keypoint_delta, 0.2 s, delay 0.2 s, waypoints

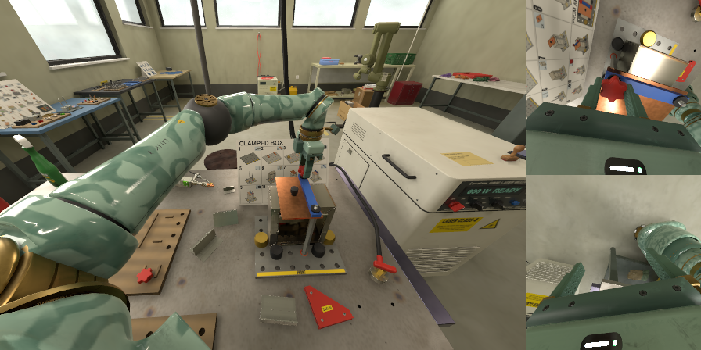R 505 359 -191, -1 100 -1, -85 -1 -53, 110. L 140 344 483, 0 100 0, 13 0 -99, 39. Base. Head 33 37. Camera 610, 0 60 80, 100 0 0

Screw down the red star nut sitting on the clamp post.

R499500500501499501501499500 L501500501457500523541500478 B500500500
